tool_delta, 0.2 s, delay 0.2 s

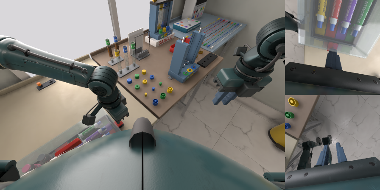R 264 317 224, 0 100 0, 100 0 1, 22. L -98 417 207, 0 100 0, -68 0 73, 0. Base. Head 0 52. Camera 1313, 0 79 62, 100 0 0

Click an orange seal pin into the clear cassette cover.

R501500500500500500500 L500501513500500500501 B500500500 E500499
